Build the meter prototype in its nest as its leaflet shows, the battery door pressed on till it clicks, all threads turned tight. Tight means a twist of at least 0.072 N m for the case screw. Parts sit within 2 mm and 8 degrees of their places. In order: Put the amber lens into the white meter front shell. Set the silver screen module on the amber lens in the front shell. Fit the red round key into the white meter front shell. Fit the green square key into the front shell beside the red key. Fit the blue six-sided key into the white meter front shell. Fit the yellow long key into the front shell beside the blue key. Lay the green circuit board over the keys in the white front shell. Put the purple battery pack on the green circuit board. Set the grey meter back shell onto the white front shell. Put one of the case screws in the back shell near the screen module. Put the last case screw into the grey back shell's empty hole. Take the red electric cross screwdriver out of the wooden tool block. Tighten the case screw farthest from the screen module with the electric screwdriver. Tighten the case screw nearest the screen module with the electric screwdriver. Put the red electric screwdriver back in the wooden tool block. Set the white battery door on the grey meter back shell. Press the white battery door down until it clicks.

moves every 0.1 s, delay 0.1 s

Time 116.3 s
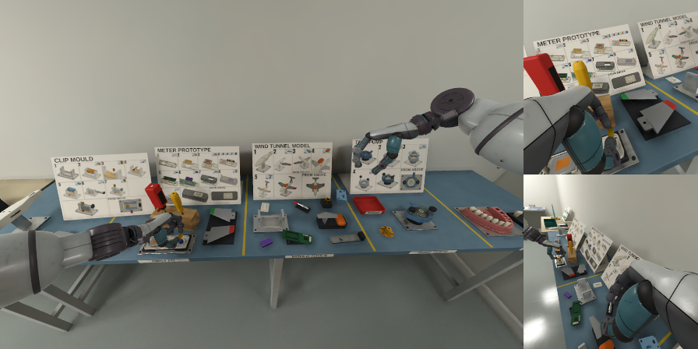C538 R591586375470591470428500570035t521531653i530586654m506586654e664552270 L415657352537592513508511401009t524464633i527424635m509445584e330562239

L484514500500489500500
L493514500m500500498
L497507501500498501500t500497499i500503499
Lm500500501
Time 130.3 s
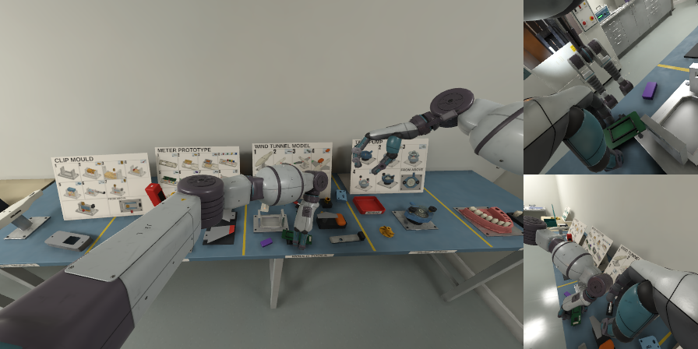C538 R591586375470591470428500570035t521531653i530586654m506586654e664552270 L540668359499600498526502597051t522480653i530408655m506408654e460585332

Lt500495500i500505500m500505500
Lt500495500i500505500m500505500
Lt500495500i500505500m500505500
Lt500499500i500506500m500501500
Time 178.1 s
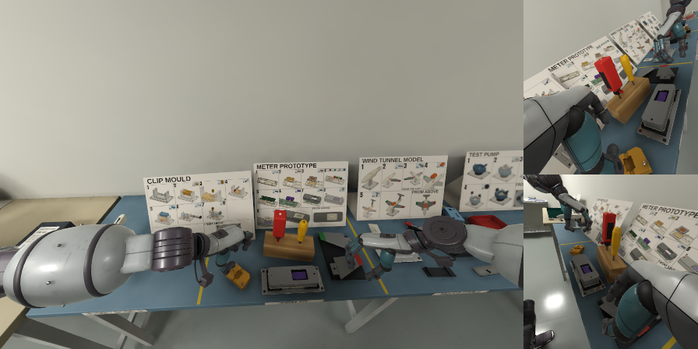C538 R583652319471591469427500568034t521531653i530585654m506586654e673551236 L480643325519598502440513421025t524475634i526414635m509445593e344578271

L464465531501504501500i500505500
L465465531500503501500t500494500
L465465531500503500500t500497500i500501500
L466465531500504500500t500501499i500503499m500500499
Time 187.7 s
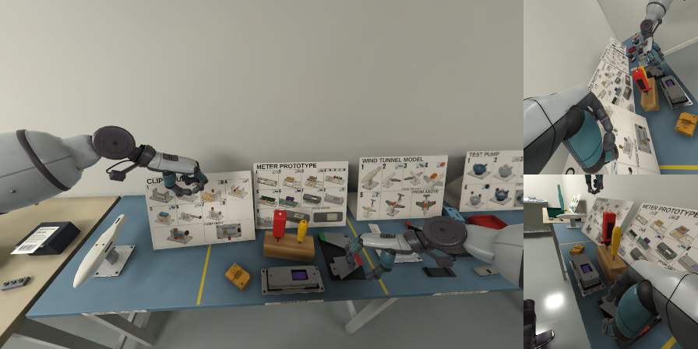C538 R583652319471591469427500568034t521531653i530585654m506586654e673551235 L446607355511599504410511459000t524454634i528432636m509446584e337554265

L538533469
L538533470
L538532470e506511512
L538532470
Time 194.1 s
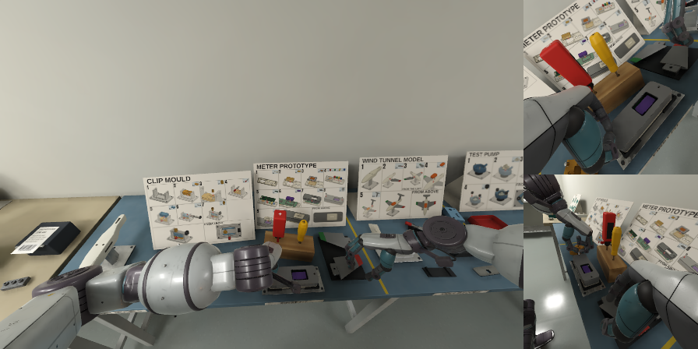C538 R583652319471591469427500568034t521531653i530585654m506586654e673551236 L508658317500600490473490404000t523454634i527432636m509445583e387624289

L501502499
L501504499
L500505499
L500505500
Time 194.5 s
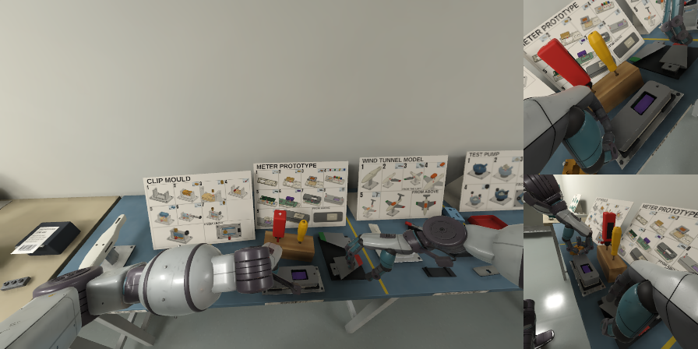C538 R583652319471591469427500568034t521531653i530585654m506586654e673551236 L508659316499599490473490404000t523454633i527432636m509445583e387624289

hold
hold
hold
Lt500498499i500502499
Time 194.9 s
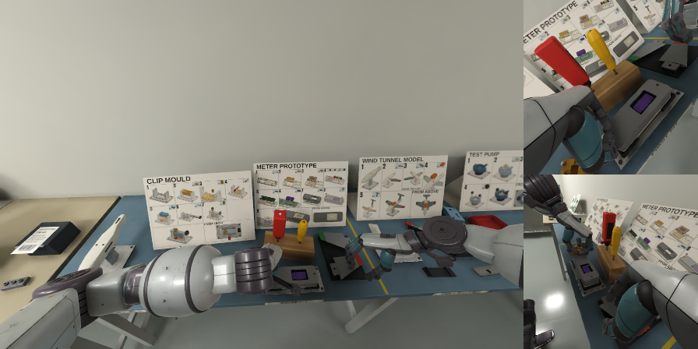C538 R583652319471591469427500568034t521531653i530585654m506586654e673551236 L508660316500600490473490404000t523454633i527432636m509445583e387625288

Lt500499500i500501500
Lt500501500i500499500
hold
Lt500502500i500498500
Lt500505500i499494500m500501504
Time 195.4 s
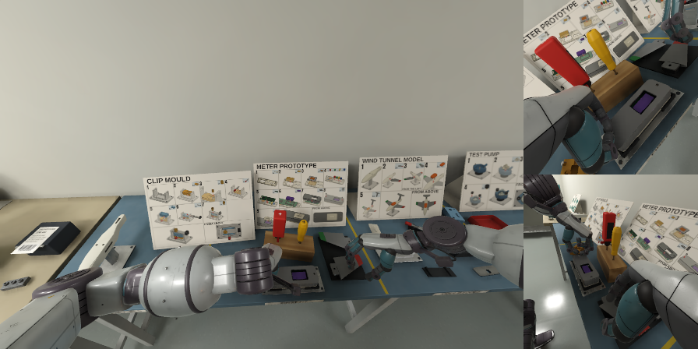C538 R583652319471591469427500568034t521531653i530585654m506586654e673551236 L508660316500600490473490404000t523454633i527431636m509445583e387625288

Lt501508500i499492500m500501507
Lt501505500m500500507
Lm500500505
Lm500500503
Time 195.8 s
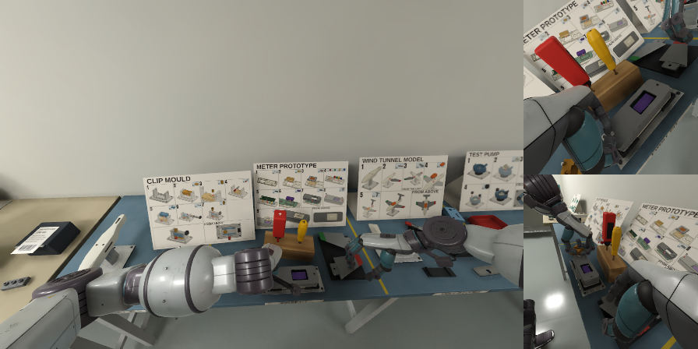C538 R583652319471591469427500568034t521531653i530585654m506586654e673551236 L508660316500600490473490404006t524461633i526423636m509446590e387625288

L500494500501500501500m500500502
L500483499502501502500i500500499
L501478497505502504500m500500501
L501483495509503508500e514494517
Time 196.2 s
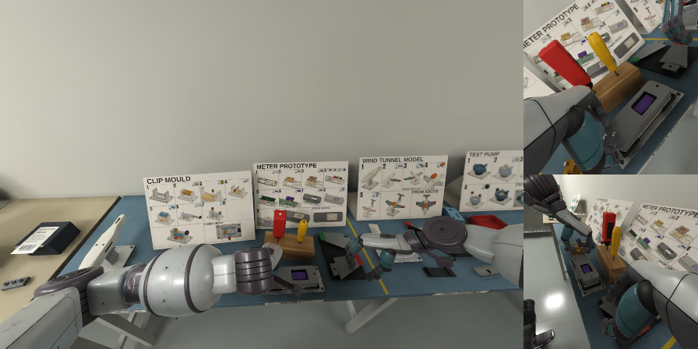C538 R583651319471591469427500568034t521531653i530585654m506586654e673551236 L508656316498600492472492404006t524461633i526423635m509446592e389624291

L501490493512503510500e517496517
L501492494514503511500
L501494494512503510500
L500495496510502509500
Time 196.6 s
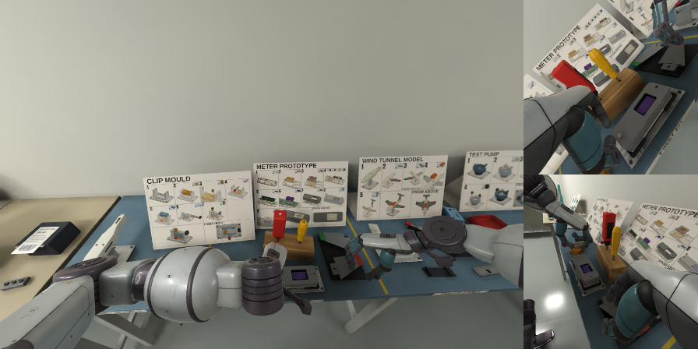C538 R583652319471591469427500568034t521531653i530585654m506586654e673551236 L507652315487599507469503405006t524461633i526423635m509446593e394623295

L500497497506502506500
hold
hold
hold
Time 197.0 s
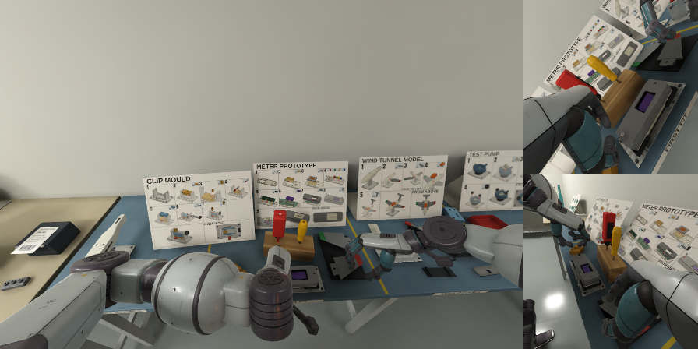C538 R583652319471591469427500568034t521531653i530585654m506586654e673551236 L507650314479596517466509406006t524461633i526423635m509446593e398622299

L502512505499502497500
L504524509498503495500e483500489
L502528508498502495500e484501489
L500521504
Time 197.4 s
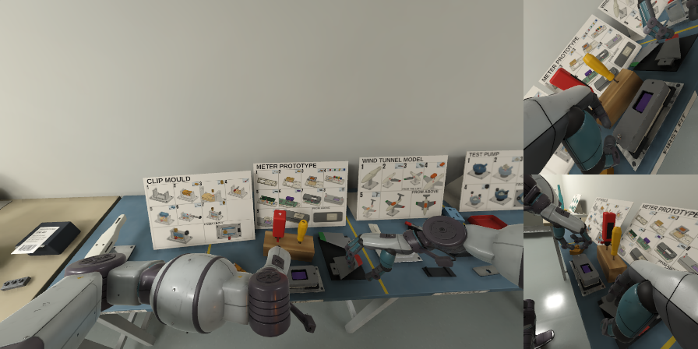C538 R583652319471591469427500568034t521531653i530585654m506586654e673551236 L508655316482597516464509407006t524461633i526423635m509446593e395622297

L500513500500501499500
hold
L500501500
Lt500498500i500501500
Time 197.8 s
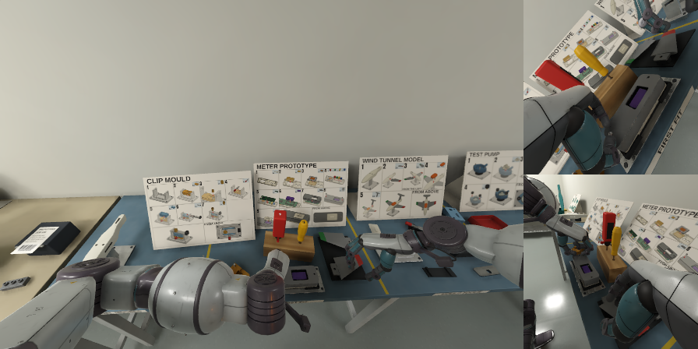C538 R583651319471591469427500568034t521531653i530585654m506586654e673551235 L508661316484597516463509407006t524461633i526423635m509446593e393623294

Lt500495500i500505500
hold
Lt500496500i500505500
Lt500497500i500505500
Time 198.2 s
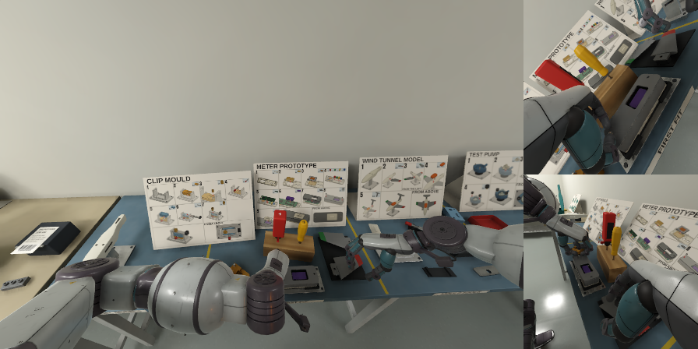C538 R583651319471591469427500568034t521531653i530585654m506586654e673551235 L508661317484597516463509407000t524457633i527427635m509446593e393623294

Lt500497500i500505500
Lt500497500i501505500
Lt500496500i500501500
Lt500499499i500501499
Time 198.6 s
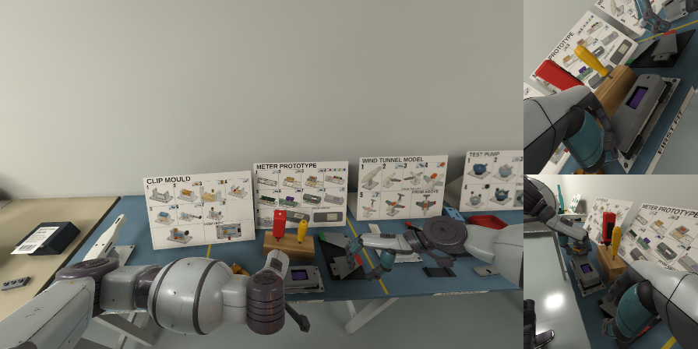C538 R583651319471591469427500568034t521531653i530585654m506586654e673551236 L508661317484597516463509407000t524454634i527431636m509446593e393623294

Lt501498498i501503498m500500497
Lt501499498m500501496
Lt501498498i501504498
Lt500497499m500500496
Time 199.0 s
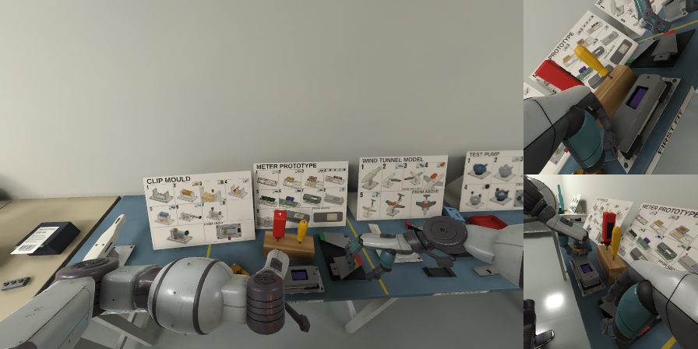C538 R583651319471591469427500568034t521531653i530585654m506586654e673551235 L508661317484597516463509407000t524454633i528431636m509446590e393623294

hold
Lm500500496
L500500500500500499500
L499500500499500496500m500499497
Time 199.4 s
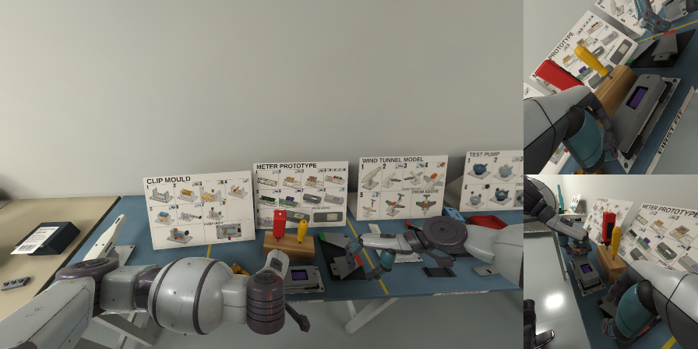C538 R583651319471591469427500568034t521531653i530585654m506586654e673551235 L508661317484597516463509407000t524454633i528431636m509446585e392623294

L498499500498500493500
L498499500497500491500
L498500500497500490500
L498500500497500490500
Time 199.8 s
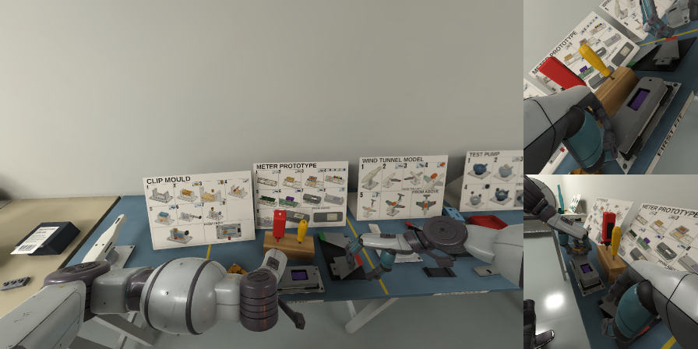C538 R583651319471591469427500568034t521531653i530585654m506586654e673551235 L508660317494599513465510407000t524453633i528431636m509445583e386622290

L497500500497500490500
L498500501497500490500
L498501501497500490500e481493487
L498500500497500490500
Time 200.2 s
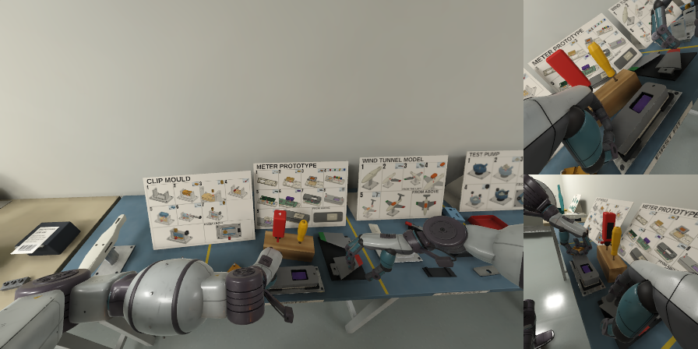C538 R583651319471591469427500568034t521531653i530585654m506586654e673551235 L508660317507599509466511407000t524454633i528431636m509445583e378620284

L497500500498500491500
L498501500498500494500
hold
hold
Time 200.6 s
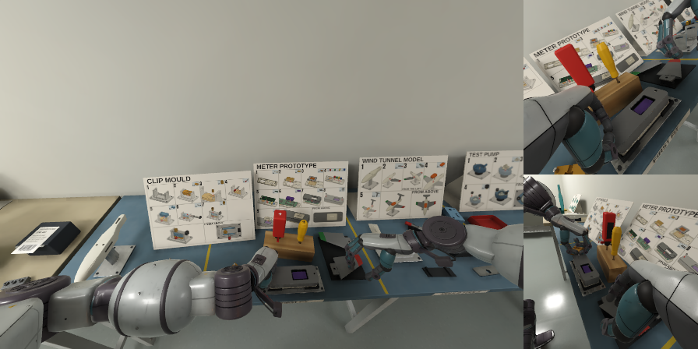C538 R583652319471591469427500568034t521531653i530585654m506586654e673551236 L508661317518598506467511406000t523454634i528432635m509445583e374619281

Lt502497498i500503499
Lt501498499i500502499
Lt500499500i500501500
L500500500t499500500i501500500
Lt500501500i500499500
Li500498500
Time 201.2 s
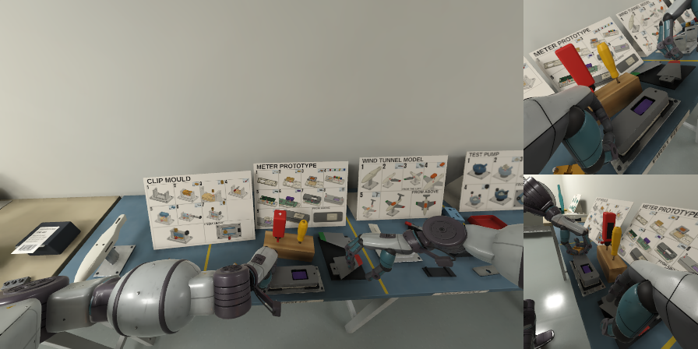C538 R583652319471591469427500568034t521531653i530585654m506586654e673551236 L508661317518598506467511406000t523455634i528432636m509445583e374619281

Lt500502500
Lt500503500i499496500m500500502
Lt501506500i499493500m500500506
Lt501504499m500500507
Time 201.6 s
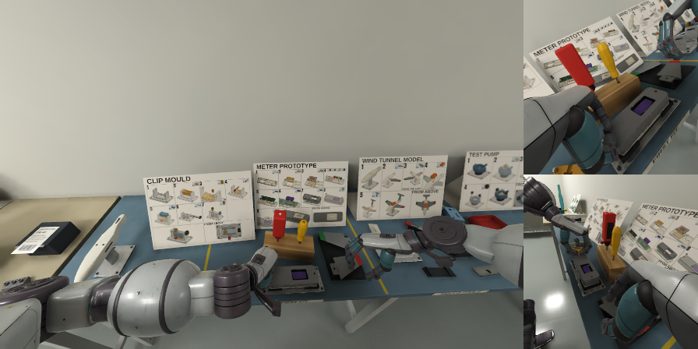C538 R583652319471591469427500568034t521531653i530585654m506586654e673551236 L508661317518598506467511406000t523457634i527428636m509445584e374619281

Lm500500506
Lm500500504
hold
hold
hold
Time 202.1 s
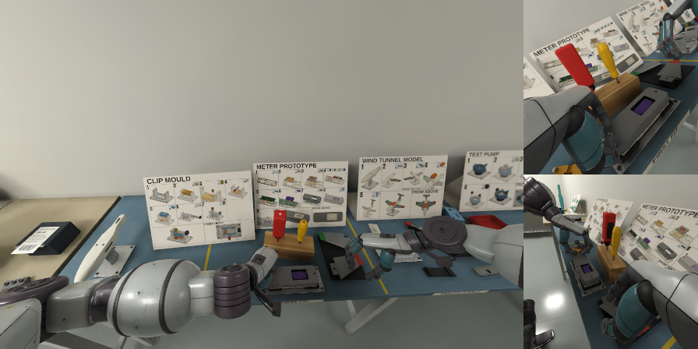C538 R583652319471591469427500568034t521531653i530585654m506586654e673551236 L508661317518598506467511406006t524461633i527423636m509446592e374619281

L499498500m500500501
L498489500
L494478499
L488475497e488485502
L483479496e483483498
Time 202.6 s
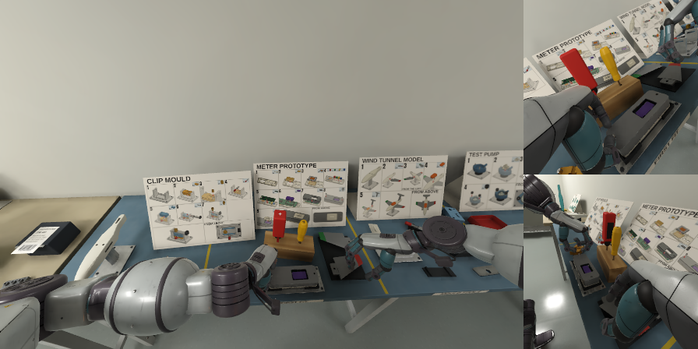C538 R583652319471591469427500568034t521531653i530585654m506586654e673551236 L507656317518598506467511406006t524461633i527423636m509446593e373617281

L487488497500500500500e487488497
hold
hold
hold
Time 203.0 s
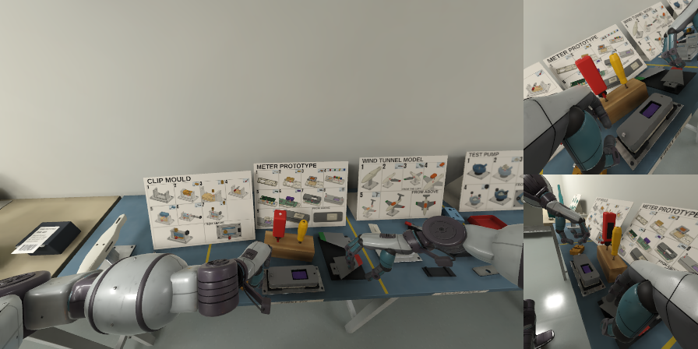C538 R583652319471591469427500568034t521531653i530585654m506586654e673551236 L502651316518598506467512406006t524461633i527423636m509446593e368613281

L486495510501505501500
L471491520502511502500
L459487529502515502500
L455486531502517502500e456441483
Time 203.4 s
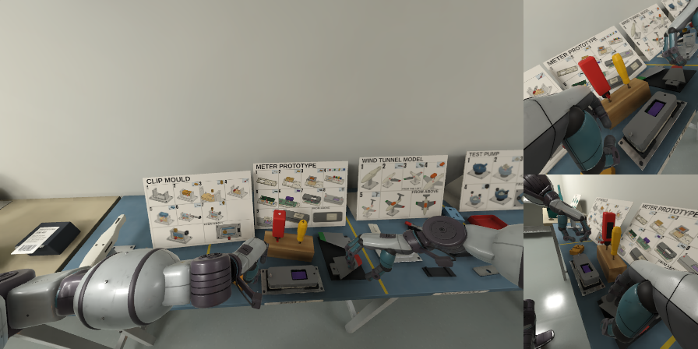C538 R583652319471591469427500568034t521531653i530585654m506586654e672551236 L495648321516598506458513410006t524461633i527423636m509446593e357601277

L453482533502517502500e459439482
L454478533501515502500
L457473532501511501500
L460468531501508501500
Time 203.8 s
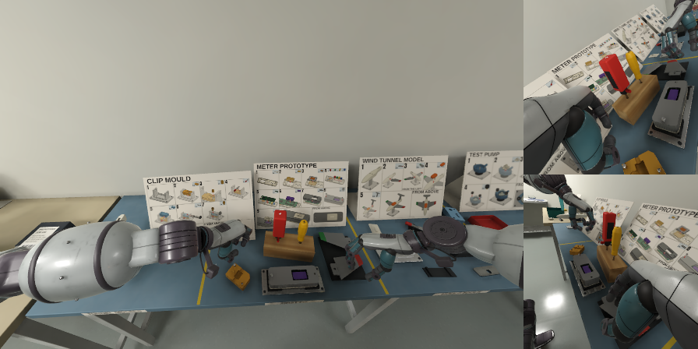C538 R583651319471591469427500568034t521531653i530585654m506586654e673551235 L479642331514599505440513421006t524461633i527423636m509446593e346583272

L461465529501506501500
L463463528500505500500
L464462528500504500500
L464463529500504500500
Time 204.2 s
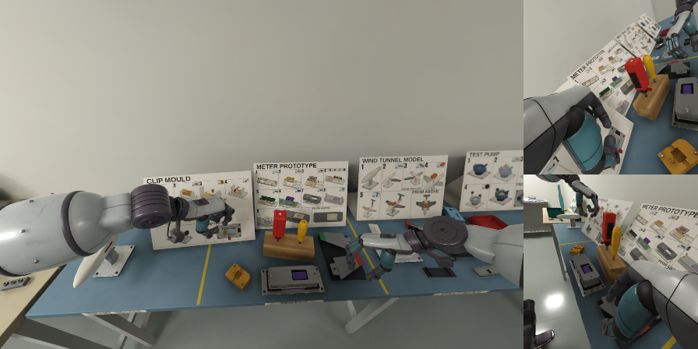C538 R583651319471591469427500568034t521531653i530585654m506586654e673551235 L461627345514599506432514428006t524461633i527423636m509446593e338565264

L464463528500504501500
L464463528500503501500e495480493
L465463527500503501500
L465463528500504501500
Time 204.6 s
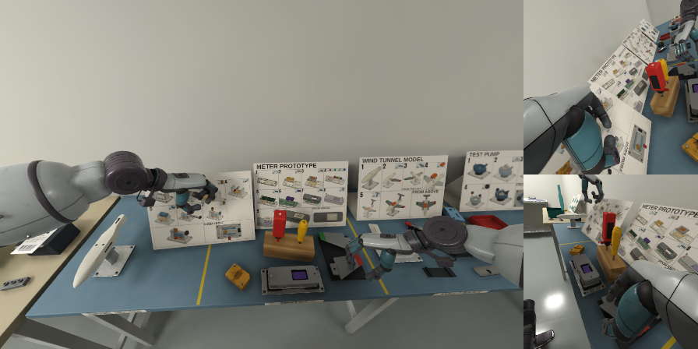C538 R583651319471591469427500568034t521531653i530585654m506586654e673551236 L446611357513599506428513431006t524461633i527423636m509446593e335557260

L464464528500504501500
L464464528501504500500
L463468529501503501500
L461472532500503501500
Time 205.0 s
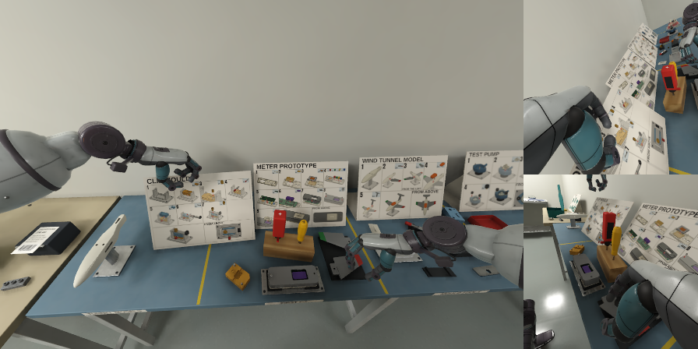C538 R583652319471591469427500568034t521531653i530585654m506586654e673551236 L432597368513599506424514436006t524461633i527423636m509446593e335554261

L460478535500504501500
L458487537500504501500e506497516
L458496538501504501500e508499519
L458503539501504501500e510502521
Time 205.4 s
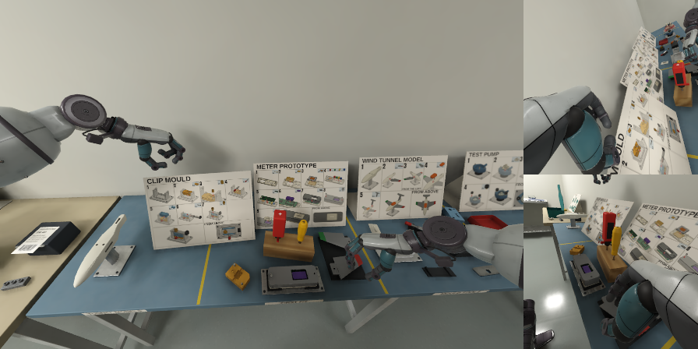C538 R583652319471591469427500568034t521531653i530585654m506586654e673551236 L415589382513599505421513440006t524461633i527423636m509446593e338553267

L460509539501504501500e512505524
L460516539500503502500
L463523537500503502500
L466528535501503502500
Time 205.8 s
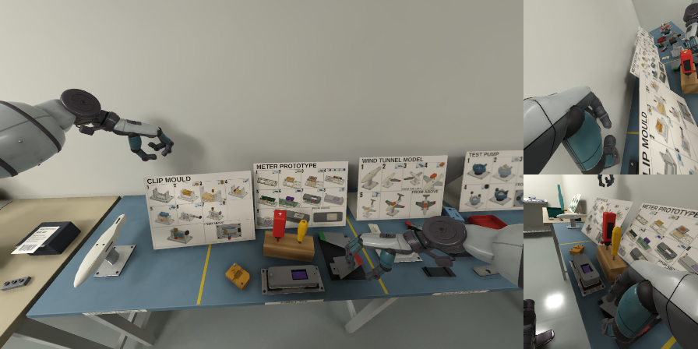C538 R583652319471591469427500568034t521531653i530585654m506586654e673551236 L398593399512599505418513445006t524461633i527423636m509446593e344556278

L472535530501502501500
L478541525501502501500
L486546517e512515515
L493550511501501502500e510515511
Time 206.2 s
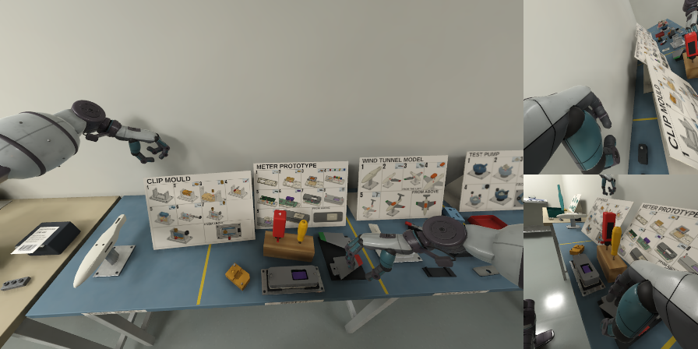C538 R583652319471591469427500568034t521531653i530585654m506586654e673551236 L387607410513599505415514448006t524461633i527423636m509446593e350563287

L497550506501501502500e508517507
L501549504e508519506
L501550502500501501500e507520505
L502549503e508520505
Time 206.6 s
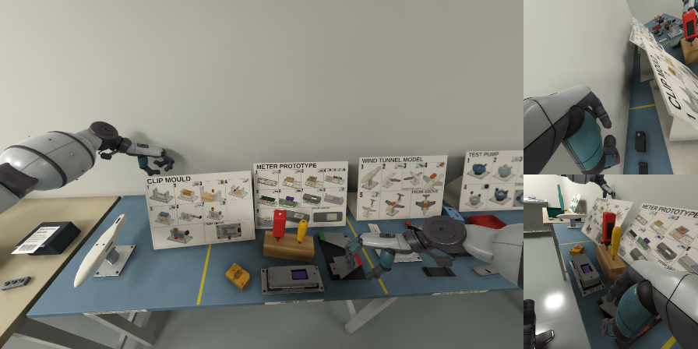C538 R583652319471591469427500568034t521531653i530585654m506586654e673551236 L386625413511599506415513450006t524461633i527423636m509446593e353568290

L503548503e510520506
L505544503e511519506
L511539503501501500500e511517506
L516535502
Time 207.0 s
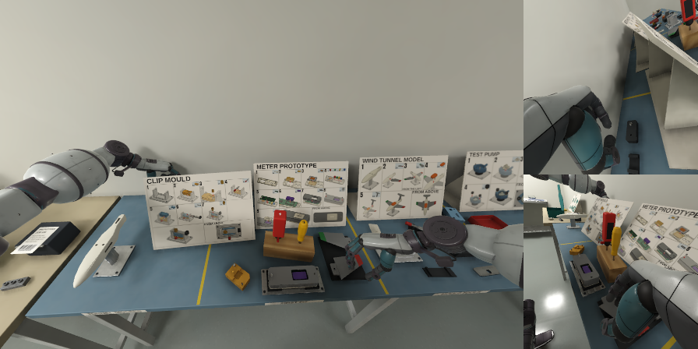C538 R583651319471591469427500568034t521531653i530585654m506586654e673551236 L388646414511599506414513450006t524461633i527423636m509446593e358578293

L520526504
L521518504
L521514503
L519512502
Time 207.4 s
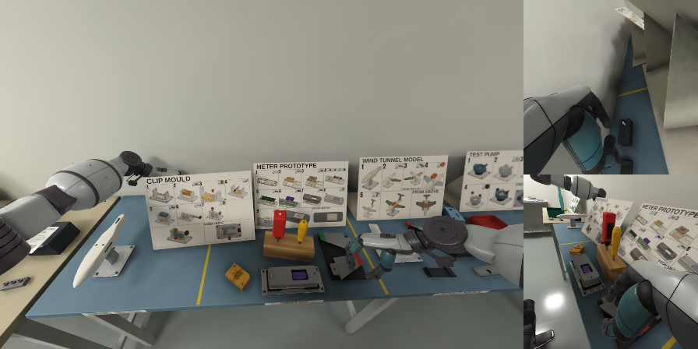C538 R583651319471591469427500568034t521531653i530585654m506586654e673551235 L396656416511599506414513451006t524461633i527423636m509446593e362583295

L511507501
hold
hold
hold
